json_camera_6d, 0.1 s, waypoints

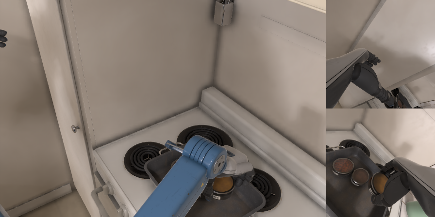R 174 234 964, 4 78 63, 68 -48 55, 79, tips 22 15 177, 30 116 178, 5 115 178, -18 110 173, -39 113 155. L -582 -222 1042, 95 31 4, -12 49 -86, 136, tips 21 15 175, 30 -148 177, 6 -149 178, -18 -150 173, -40 -147 146. Camera 911, 0 -79 -61
{"right": {"position": [0.174, 0.234, 0.964], "rotation": [-0.730, -0.409, 0.548, 0.682, -0.478, 0.553], "gripper": 0.079, "thumb": [0.022, 0.015, 0.177], "index": [0.030, 0.116, 0.178], "middle": [0.005, 0.115, 0.178], "ring": [-0.018, 0.110, 0.173], "little": [-0.039, 0.113, 0.155]}, "left": {"position": [-0.582, -0.222, 1.042], "rotation": [0.281, -0.816, -0.505, -0.124, 0.491, -0.863], "gripper": 0.136, "thumb": [0.021, 0.015, 0.175], "index": [0.030, -0.148, 0.177], "middle": [0.006, -0.149, 0.178], "ring": [-0.018, -0.150, 0.173], "little": [-0.040, -0.147, 0.146]}}

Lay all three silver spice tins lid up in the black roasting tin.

{"right": {"position": [0.169, 0.303, 0.998], "rotation": [-0.728, -0.411, 0.548, 0.685, -0.469, 0.558], "gripper": 0.065, "thumb": [0.023, 0.033, 0.175], "index": [0.029, 0.103, 0.177], "middle": [0.006, 0.111, 0.177], "ring": [-0.018, 0.110, 0.173], "little": [-0.039, 0.114, 0.155]}, "left": {"position": [-0.583, -0.222, 1.042], "rotation": [0.280, -0.816, -0.505, -0.124, 0.491, -0.862], "gripper": 0.136, "thumb": [0.021, 0.015, 0.175], "index": [0.030, -0.148, 0.177], "middle": [0.006, -0.149, 0.178], "ring": [-0.018, -0.150, 0.173], "little": [-0.040, -0.147, 0.146]}}
